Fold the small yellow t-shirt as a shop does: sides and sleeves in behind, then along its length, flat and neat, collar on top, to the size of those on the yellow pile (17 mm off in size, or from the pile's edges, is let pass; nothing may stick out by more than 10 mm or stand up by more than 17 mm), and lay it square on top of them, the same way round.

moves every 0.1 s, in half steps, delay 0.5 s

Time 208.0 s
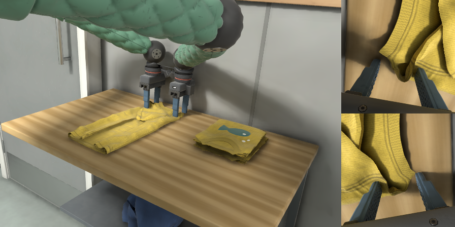C522 R514616535497600496556505583053e521517417 L486617555498600496444496417053e378506518

R495502494499500498497 L496498495502500499497
L496498495
R495502494500500500497 L496498495500500500497
L496498495
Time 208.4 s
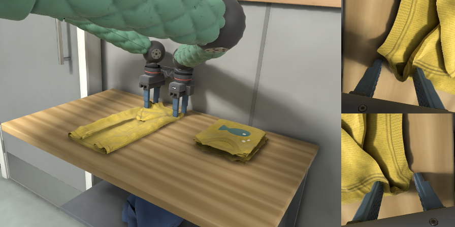C522 R514616534497600497556504583047e522516416 L486617554497600496444495417047e377506518

R497502492500500500497 L496498495500500500497
L496498495
R495502494502500499497 L496498495502500499497
R495500494 L495498494
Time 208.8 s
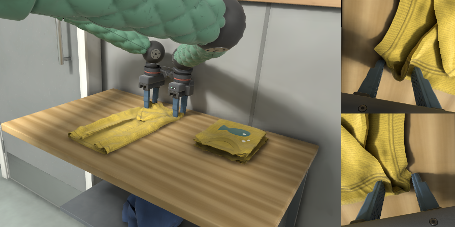C522 R514616534497600496556505583040e522516416 L485616553497600496444496417041e377506518

R495502494500500500497 L495498494500500500497
R495502494
R495502494500500500497 L496498495500500500497
R497502492
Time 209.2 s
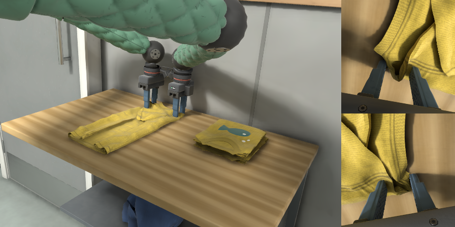C522 R513616533497600496556505583034e523516415 L485616553497600496444496417034e376505518

R497502492502500499497 L496498495500500500497
R497502492 L498498494
R497502492500500500497 L498498494502500499497
L496498495
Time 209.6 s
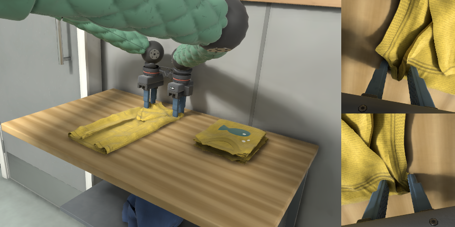C522 R513616532497600496556505582029e523516414 L484616552497600496444495417028e375505519

R498502494499500498497 L496498495500500500497
R497502492 L495498494
R497502492500500500497 L496498495500500500497
R497502492 L496498495
